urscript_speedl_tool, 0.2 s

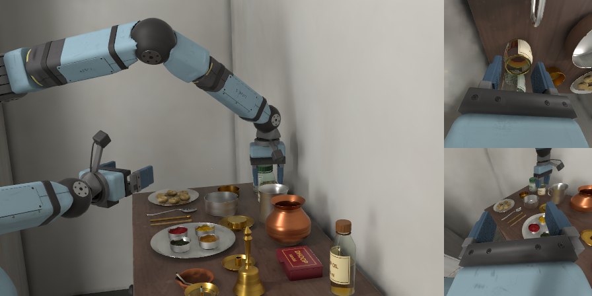R -214 312 1067, 49 0 87, 87 0 -49, 92. L 111 435 1371, 0 100 0, -100 0 0, 56. Camera 507, -1 24 97, 100 4 0

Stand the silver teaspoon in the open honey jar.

speedl(in_tool([0.000, 0.000, 0.000, 0.00, 0.00, 0.00]), a=5) # right
rq_move(5) # right
speedl(in_tool([0.000, 0.000, 0.000, 0.00, 0.00, 0.00]), a=5) # left
rq_move(103) # left
